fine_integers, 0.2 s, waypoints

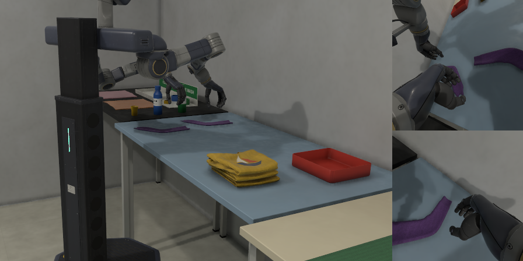R 641 -127 113, 0 0 -100, 88 -47 0, 37, tips 15 21 124, 21 73 125, 4 72 125, -13 73 122, -28 75 109. L 561 73 112, 0 0 -100, -12 99 0, 37, tips 15 -21 125, 21 -73 125, 4 -73 125, -12 -73 121, -28 -75 109. Base. Camera -1238 -1419 564, 78 58 -25, 60 -80 2
64105,-12736,11275,26921,16148,-9,3700,1465,2075,12425,2130,7316,12508,372,7234,12507,-1259,7282,12167,-2795,7534,10896,56148,7346,11178,1910,-31314,-19,3716,1478,-2072,12453,2066,-7268,12524,425,-7307,12537,-1211,-7305,12121,-2768,-7500,10938,0,0,0

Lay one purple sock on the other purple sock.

64566,-12794,11005,26923,16152,-19,3688,1504,2025,12443,2126,7268,12506,381,7165,12498,-1243,7305,12199,-2789,7551,10895,56460,7119,10812,1911,-31310,-31,3731,1487,-2048,12454,2080,-7350,12518,427,-7313,12534,-1208,-7311,12118,-2762,-7518,10938,-5,-20,-1
